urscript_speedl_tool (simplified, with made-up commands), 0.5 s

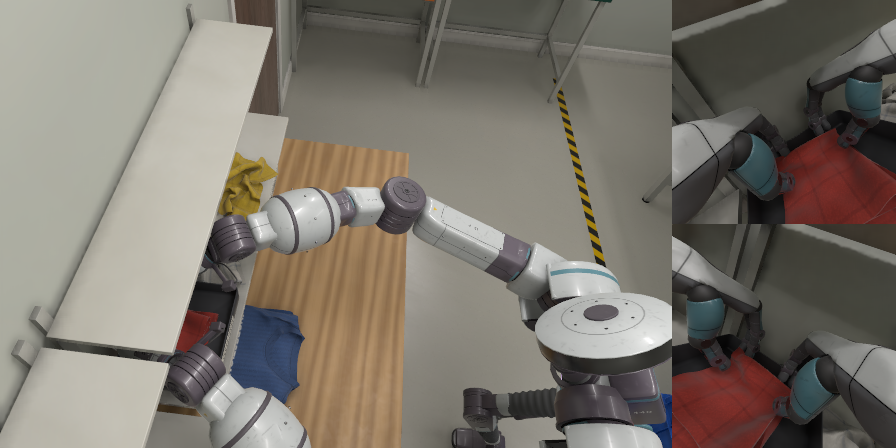R -332 1069 524, -29 94 -20, -94 -32 -10, 26, tips 21 35 153, 30 81 155, 6 81 155. L -342 1068 413, -24 94 25, 91 31 -29, 26, tips 21 -35 153, 30 -81 155, 6 -81 155. Base. Camera 2194, 5 81 58, 100 -7 0

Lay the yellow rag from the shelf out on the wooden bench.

right: speedl(in_tool([0.004, 0.005, -0.026, -0.02, 0.00, 0.00]), a=5)
right: rq_move(193)
right: set_thumb([0.000, 0.000, 0.000])
right: set_index([0.000, 0.003, 0.000])
right: set_middle([0.000, 0.003, 0.000])
left: speedl(in_tool([0.003, -0.005, -0.028, 0.02, 0.01, 0.00]), a=5)
left: rq_move(191)
left: set_thumb([0.000, 0.005, 0.000])
left: set_index([0.000, -0.003, 0.000])
left: set_middle([0.000, -0.003, 0.000])
set_base([0.000, 0.000, 0.000])
